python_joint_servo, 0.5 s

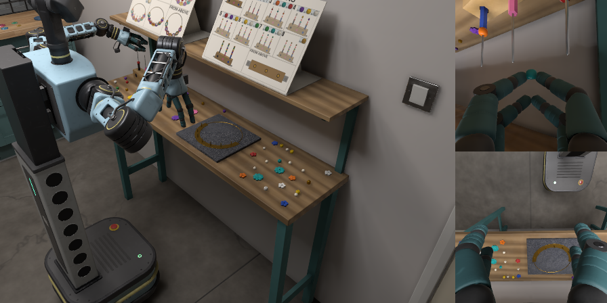R joints 66 110 -29 136 124 -109 -54, 251 -350 1072, 0 0 -100, 0 100 0, 112, tips 19 -66 131, 19 66 131, -19 66 131, -19 -66 131. L joints 64 81 -65 82 -48 40 36, 609 427 994, 75 -47 -47, 53 85 0, 10, tips 19 13 131, 19 -13 131, -19 -7 129, -19 8 129. Torso joints 636. Base. Camera -361 -1273 1706, 55 60 -58, 74 -67 1
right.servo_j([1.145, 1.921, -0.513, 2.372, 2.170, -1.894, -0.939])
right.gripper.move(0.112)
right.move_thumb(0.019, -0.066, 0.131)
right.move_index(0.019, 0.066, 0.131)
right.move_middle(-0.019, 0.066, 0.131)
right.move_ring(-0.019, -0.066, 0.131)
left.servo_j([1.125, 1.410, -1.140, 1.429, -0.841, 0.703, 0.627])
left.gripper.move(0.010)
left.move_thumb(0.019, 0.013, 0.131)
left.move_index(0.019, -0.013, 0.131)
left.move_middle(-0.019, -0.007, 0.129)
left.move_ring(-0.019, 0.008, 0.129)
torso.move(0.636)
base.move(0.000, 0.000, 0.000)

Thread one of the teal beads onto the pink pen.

left.servo_j([1.171, 1.483, -1.208, 1.648, -1.248, 0.539, 1.153])
left.gripper.move(0.000)
left.move_thumb(0.019, 0.009, 0.130)
left.move_index(0.019, -0.007, 0.129)
left.move_ring(-0.019, 0.007, 0.129)
